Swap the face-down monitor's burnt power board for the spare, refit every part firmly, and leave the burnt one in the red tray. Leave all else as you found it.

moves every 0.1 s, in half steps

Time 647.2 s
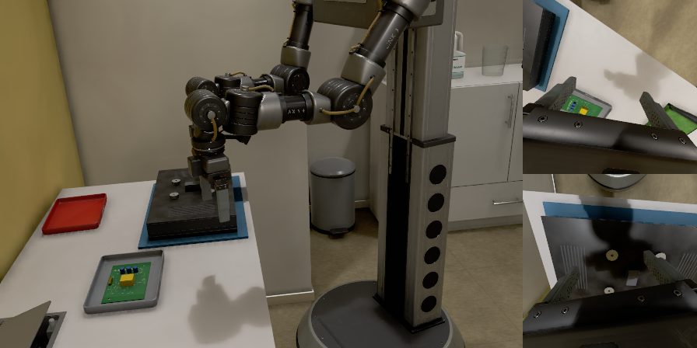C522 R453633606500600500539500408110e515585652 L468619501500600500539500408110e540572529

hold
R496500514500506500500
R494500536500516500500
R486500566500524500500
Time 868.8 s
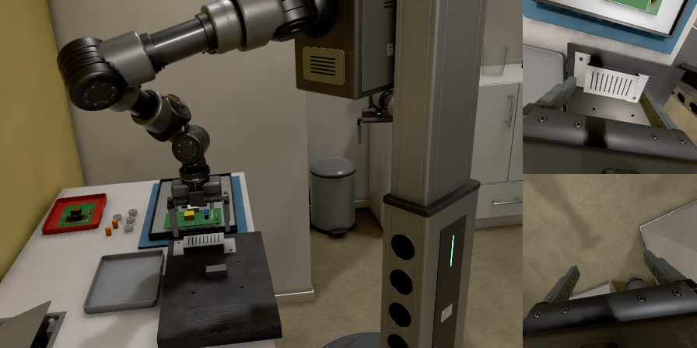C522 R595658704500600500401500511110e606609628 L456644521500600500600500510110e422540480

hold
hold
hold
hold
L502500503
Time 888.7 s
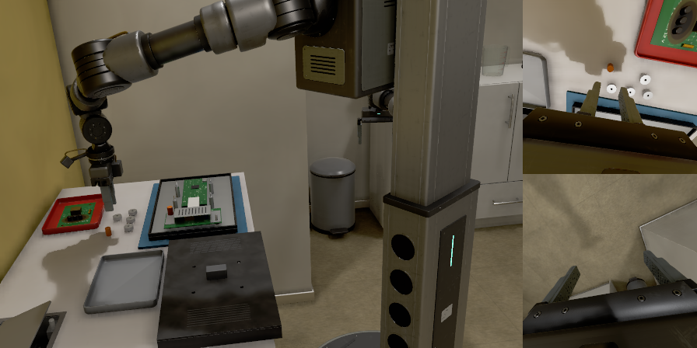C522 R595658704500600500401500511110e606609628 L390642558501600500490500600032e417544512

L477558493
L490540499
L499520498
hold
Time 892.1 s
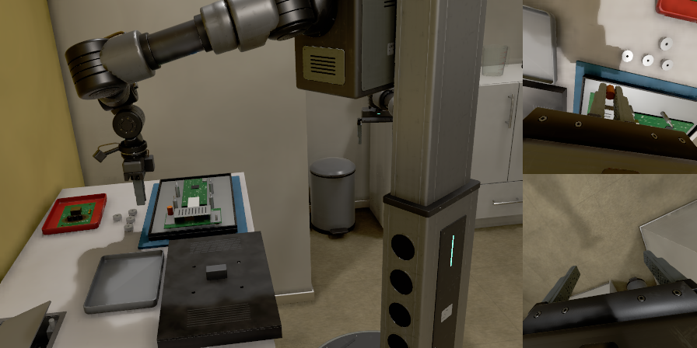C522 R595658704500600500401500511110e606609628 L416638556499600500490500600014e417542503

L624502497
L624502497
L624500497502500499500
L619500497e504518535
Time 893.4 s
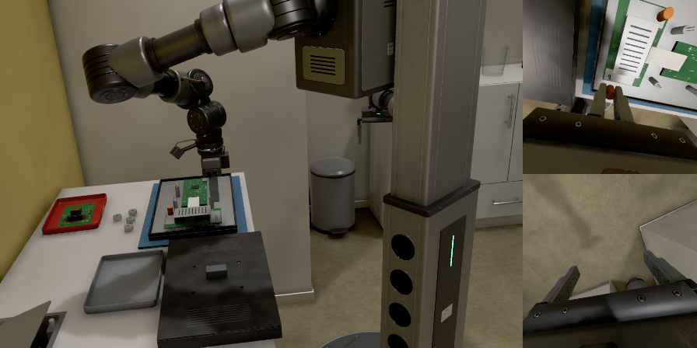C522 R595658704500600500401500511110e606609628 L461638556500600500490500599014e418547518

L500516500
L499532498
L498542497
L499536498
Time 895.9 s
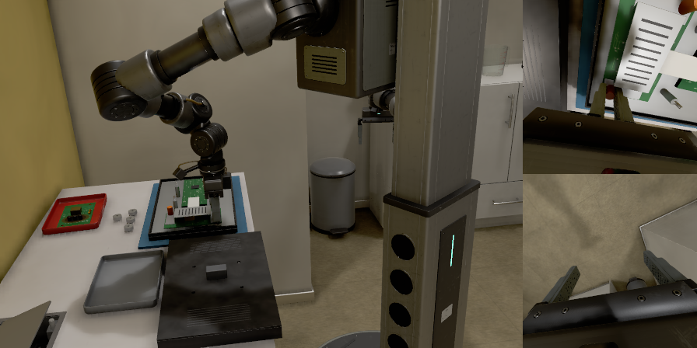C522 R595658704500600500401500511110e606609628 L461652556499600500490500600014e421556516

hold
L500500500
hold
hold
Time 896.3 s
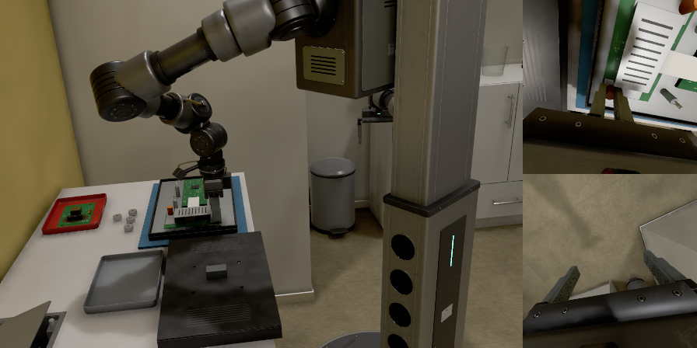C522 R595658704500600500401500511110e606609628 L461652556500600500490500600014e421556516

hold
L500498500
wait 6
L500496500500500500518
hold
hold
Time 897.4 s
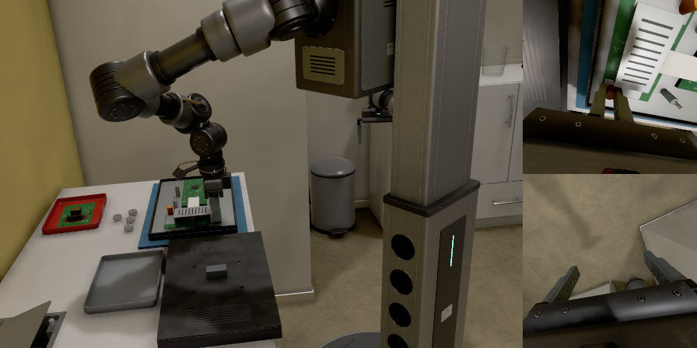C522 R595658704500600500401500511110e606609628 L461652556500600500490500600015e421556516

hold
hold
hold
L499488498
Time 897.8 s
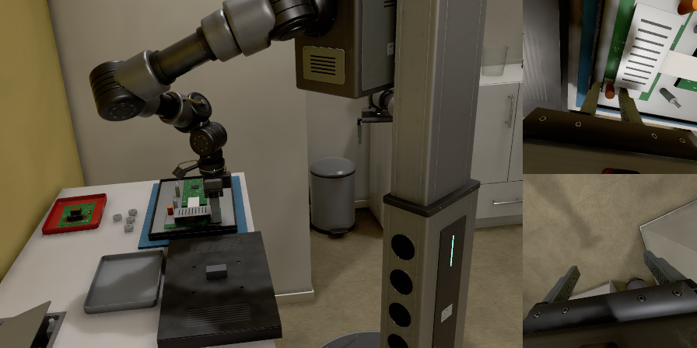C522 R595658704500600500401500511110e606609628 L461652556500600500490500600032e421556516

L499462498
L499438482
L499430452
L495444417
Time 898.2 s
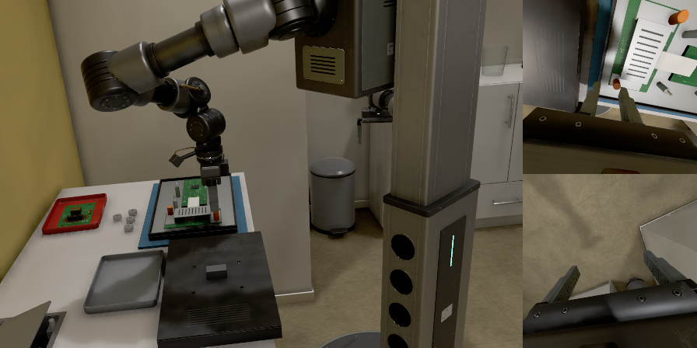C522 R595658704500600500401500511110e606609628 L460641550500600501490499600032e419550513

L492470391
L488490377
L480498372
L480500375
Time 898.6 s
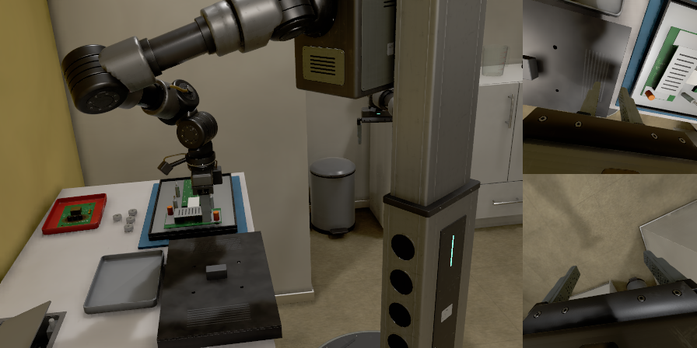C522 R595658704500600500401500511110e606609628 L458638527500600500490500599032e420544488

L482500376498498501500
L494500376
L509498377
L529500383
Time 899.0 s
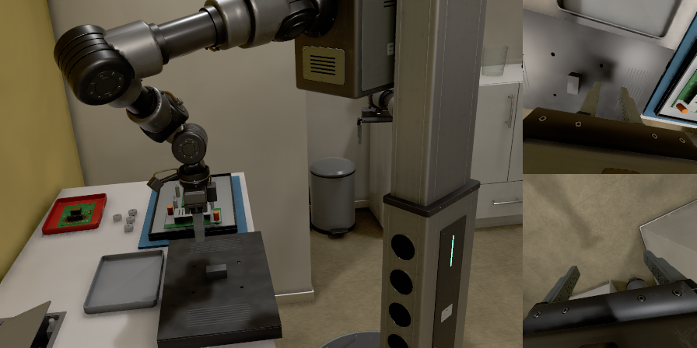C522 R595658704500600500401500511110e606609628 L458638503499600499489500599032e429533462

L547504395
L549514422
L538528450
L518530475
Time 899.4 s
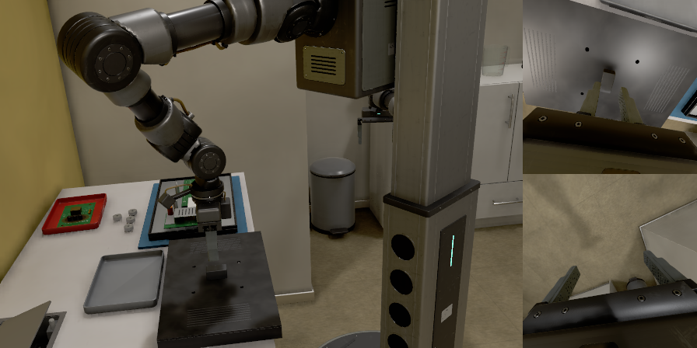C522 R595658704500600500401500511110e606609628 L466642489499600499489501599032e436527452

hold
L502504499
hold
hold
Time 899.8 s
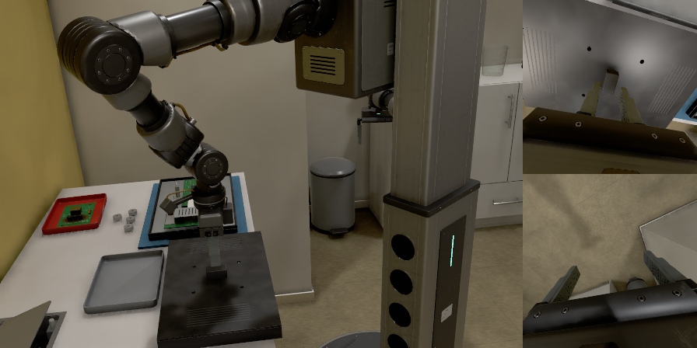C522 R595658704500600500401500511110e606609628 L466643489499600500489500599032e436528452

L503516501500500500512
L503530501
L502540499
L500534500
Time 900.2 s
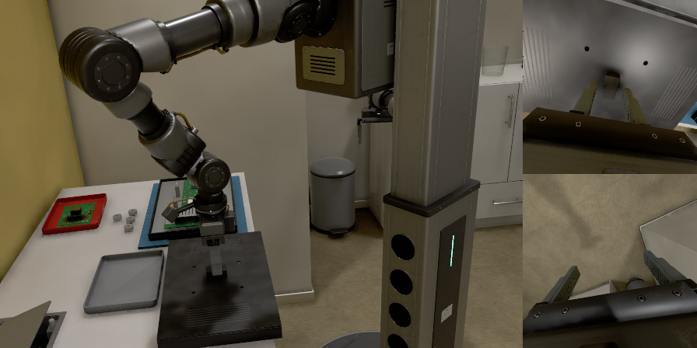C522 R595658704500600500401500511110e606609628 L467649489500600500489500599044e435532454

L500528500
L500522500
hold
hold
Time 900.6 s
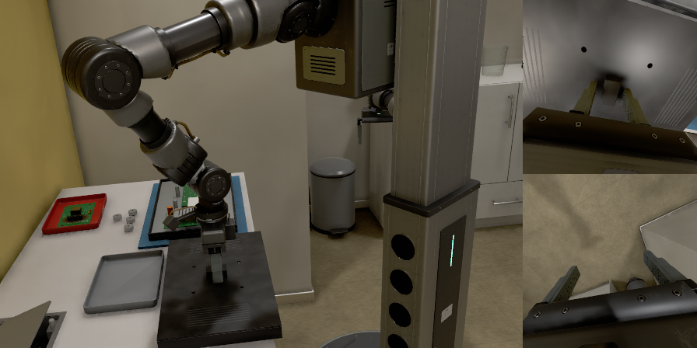C522 R595658704500600500401500511110e606609628 L467652489500600500489500599044e434535456

L500500500
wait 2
L500500500502500499460
L500500500502500499460
L500500500500500500460
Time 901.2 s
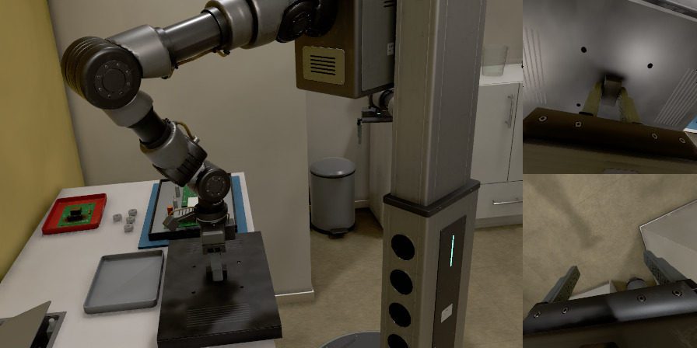C522 R595658704500600500401500511110e606609628 L467653489500600500489500599024e434535456

L500500500500500500472
hold
hold
L500486500
L500464500
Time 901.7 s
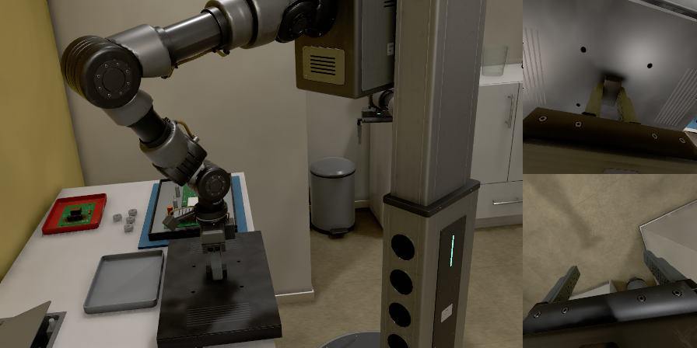C522 R595658704500600500401500511110e606609628 L467651489500600500489500599023e434535456

L499434503
L499408510
L494406534
L487424565
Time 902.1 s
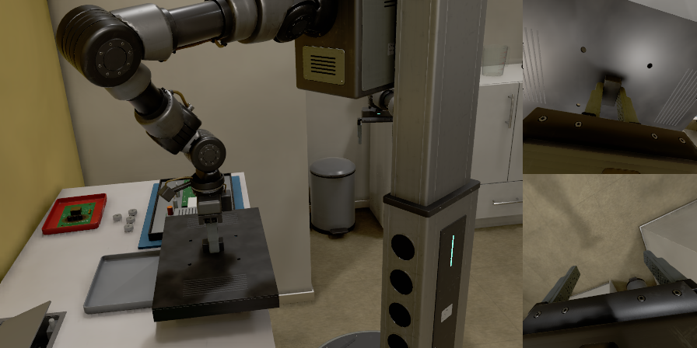C522 R595658704500600500401500511110e606609628 L466635492500600500489500599023e437524450

L479456594499500498500
L472480610e442564595
L469494616e436564619
L470498618e441554628
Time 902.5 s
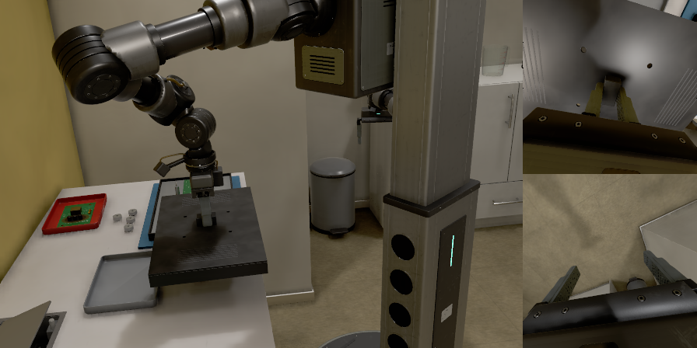C522 R595658704500600500401500511110e606609628 L460631512501600500489500599023e428533465

L476500616e451544629
L476500616e460532626
L474498617e469522620
L473498616501502502500e475512615
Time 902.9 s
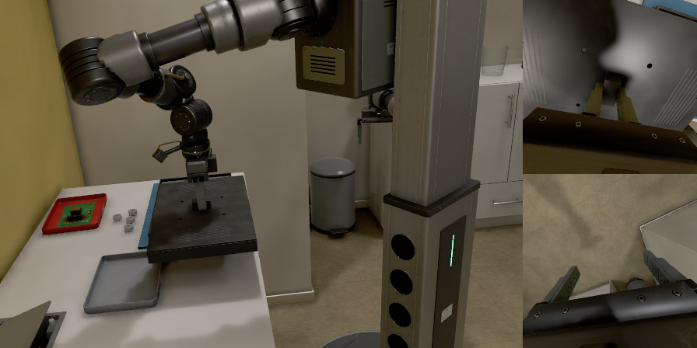C522 R595658704500600500401500511110e606609628 L455631535501600499489501599023e419540489

L474498617e479496619
L475498615e486490610
L475498615e492488605
L474498613e497482602
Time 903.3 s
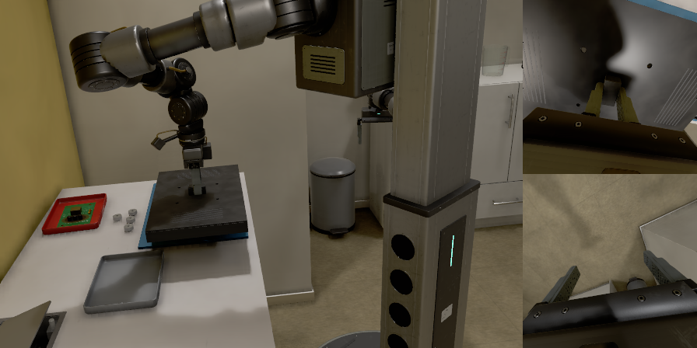C522 R595658704500600500401500511110e606609628 L450632557500600499490501599023e416540510

L472498614e501478599
L473496616
L474496610
L478496604503500501500
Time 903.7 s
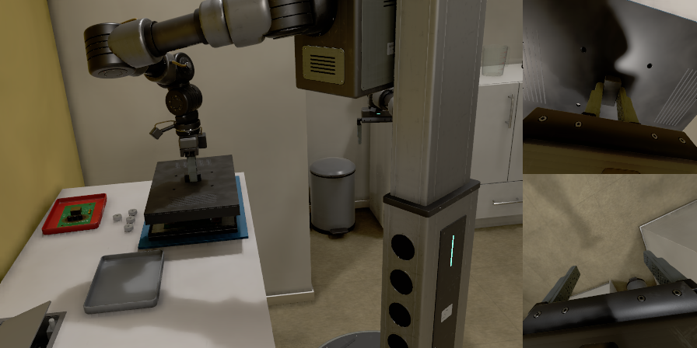C522 R595658704500600500401500511110e606609628 L445631579501600499490501599023e417537529

L481498586
L484498567
L489498544
L494496522
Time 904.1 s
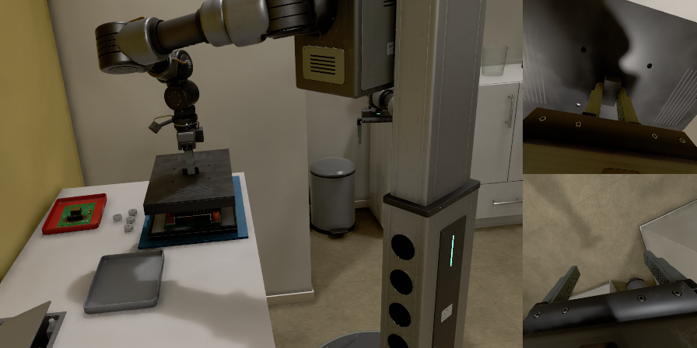C522 R595658704500600500401500511110e606609628 L442632591500600500490500599023e420537540

hold
hold
L501498497
hold
hold
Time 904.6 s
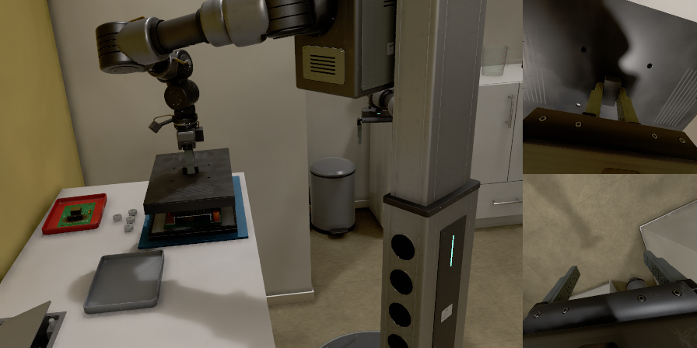C522 R595658704500600500401500511110e606609628 L442631591500600500490500599023e420537540

L500516500
L500534500
L501542497
L499538498
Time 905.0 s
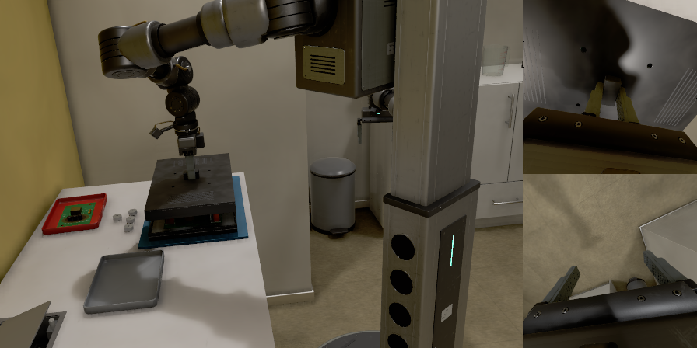C522 R595658704500600500401500511110e606609628 L442637591500600500490500599023e421541540

L500528500
L502520499
L502510499
hold
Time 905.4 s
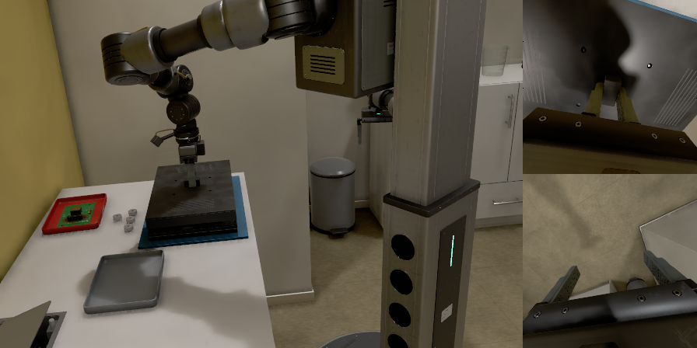C522 R595658704500600500401500511110e606609628 L442641590500600500490500599023e422544541

hold
hold
hold
L501500502
L501504502
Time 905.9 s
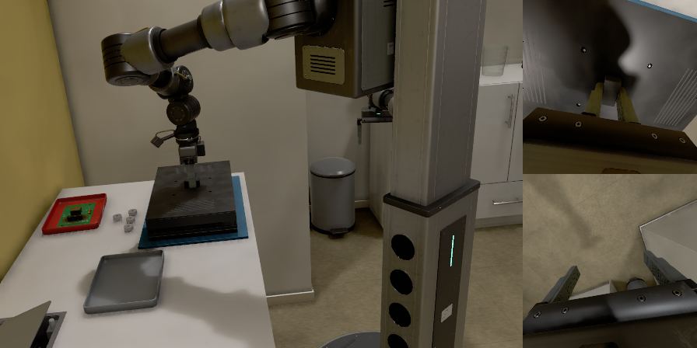C522 R595658704500600500401500511110e606609628 L442642591500600500490500599023e422544541

L503508501
L502510499
L500508500e502500508
L500508500498500501500
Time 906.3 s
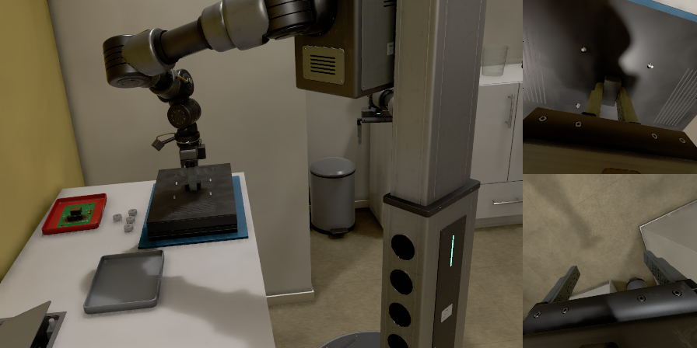C522 R595658704500600500401500511110e606609628 L442644591500600500490500599023e422545541

L500506500
L500508500
L499508498
L499510498
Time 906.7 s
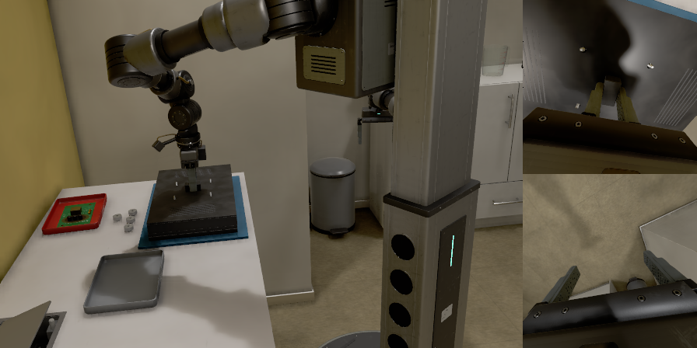C522 R595658704500600500401500511110e606609628 L442645591500600500490500599023e422545542

L499498498
hold
hold
hold
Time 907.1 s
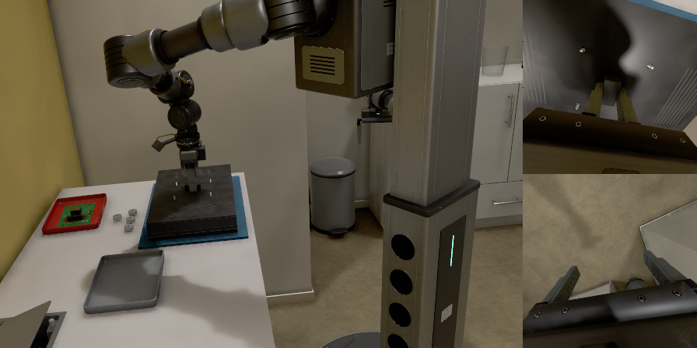C522 R595658704500600500401500511110e606609628 L442645591500600500490500599023e422545542

hold
hold
L500500500500500500521
hold
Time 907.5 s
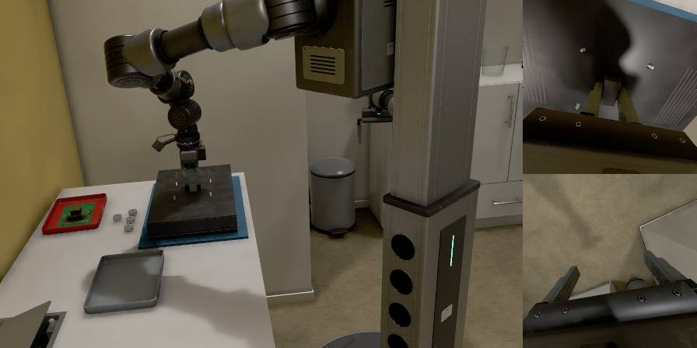C522 R595658704500600500401500511110e606609628 L442645591500600500490500599033e422545542

hold
hold
L502490499
L500468500500498500500
